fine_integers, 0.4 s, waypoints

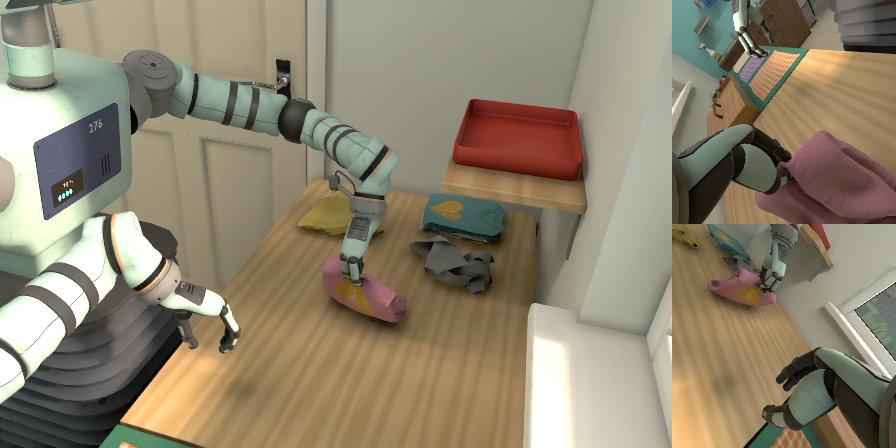R 381 -128 152, 0 0 -100, 94 35 0, 30, tips 13 18 104, 18 61 105, 3 61 105. L 528 131 128, 6 18 -98, 3 98 19, 0, tips 8 -38 102, 18 -44 105, 1 -48 105. Base. Camera 728 -653 723, -25 82 -52, 95 31 2
38054,-12835,15188,17934,25730,-2,2996,1260,1813,10429,1804,6065,10517,347,6072,10536,52791,13108,12769,573,30709,2877,0,820,-3759,10180,1806,-4446,10498,149,-4807,10548,0,0,0

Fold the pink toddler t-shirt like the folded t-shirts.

38062,-12876,15180,17936,25730,-2,2997,1248,1858,10430,1800,6011,10514,351,6023,10532,52789,15938,15766,558,30931,1527,0,1580,-6047,8958,1610,-2641,9570,359,-3717,9997,-2,2,3
